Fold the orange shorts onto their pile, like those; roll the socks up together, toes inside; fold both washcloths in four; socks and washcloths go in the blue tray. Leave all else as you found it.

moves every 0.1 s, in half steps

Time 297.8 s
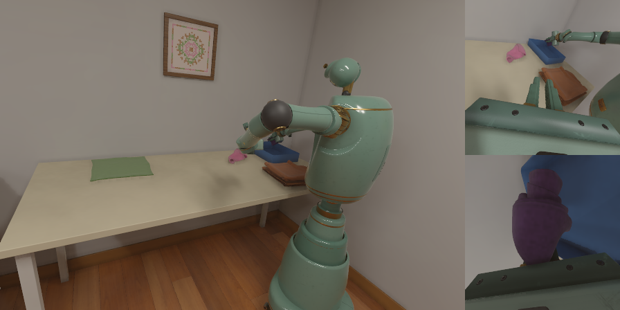C518 R591607703461558572528582449011e679551648 L537578537527529592596484477013e535522428

R500500500
hold
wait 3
R493508512
R486518527
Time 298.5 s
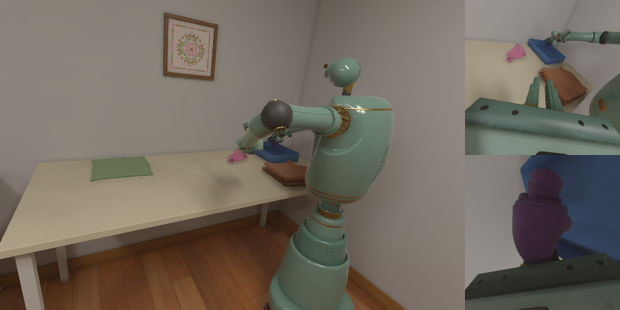C518 R590608704461558572528582449011e677552648 L537578537527529592596484477013e535522428

R482522531
R484522530e470508502
R485522528e466502503
R485520528e464498504
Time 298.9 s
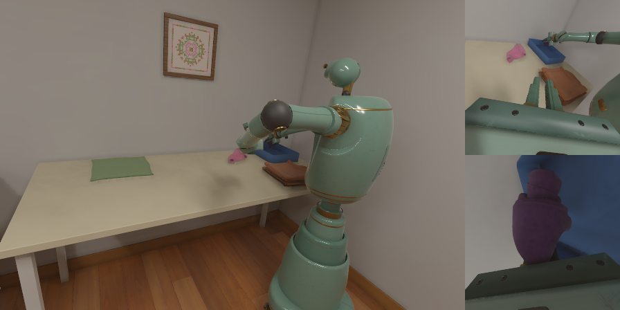C518 R587612710461558572528581449011e670554648 L537578537527529592596484477013e535522428

R484520530e462500501
R484522530e460500500
R485522529e457500499
R486522527e457500499
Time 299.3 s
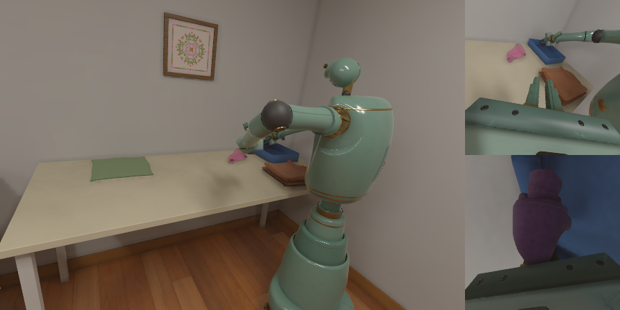C518 R582618718461558572528582449011e661554648 L537578537527529592596484477013e535522428

R491526518e462504496
R494530510e468508494
R496532506e471510492
R498534505e469510491
